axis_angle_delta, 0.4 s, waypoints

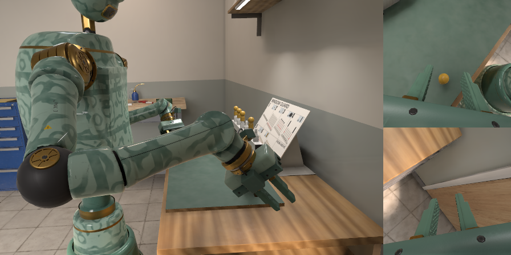R 524 -388 168, 68 1 -73, 70 -32 65, 28. L 302 277 97, 34 -58 -74, -87 -50 0, 46. Base. Camera 319 -891 455, 4 97 -23, 100 -5 -3

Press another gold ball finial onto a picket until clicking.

right position: 0.0 0.0 0.0
left position: 0.2 -0.4 -1.6; rotation: 0.51 0.80 0.32 0.4
base: 0.0 0.0 0.0
